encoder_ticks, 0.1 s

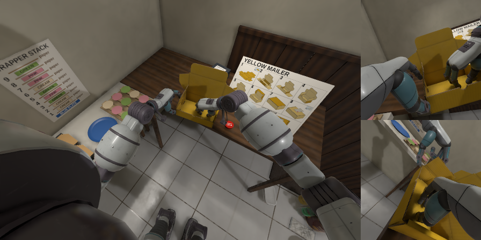R joints 47 27 -57 96 52 -55 -33, 631 56 825, 25 -1 -97, 17 98 4, 25, tips 21 35 153, 30 81 155, 6 81 154. L joints 0 20 -1 119 25 -40 14, 598 224 887, 45 -30 -84, -89 -3 -46, 46, tips 21 -9 153, 29 -101 156, 7 -50 80. Torso joints 554. Base. Camera 111 24 1521, 51 18 -84, 34 -94 0
2578,2351,1397,3144,2639,1422,1667,25,21,35,153,30,81,155,6,81,154,2051,2281,2036,3401,2332,1588,2203,46,21,-9,153,29,-101,156,7,-50,80,554,0,0,2048

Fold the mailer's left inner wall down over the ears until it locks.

2579,2346,1390,3134,2628,1416,1668,28,21,35,153,32,88,157,6,81,154,2040,2173,2049,3422,2149,1567,2266,48,21,-9,153,27,-106,156,8,-50,80,553,0,0,2048
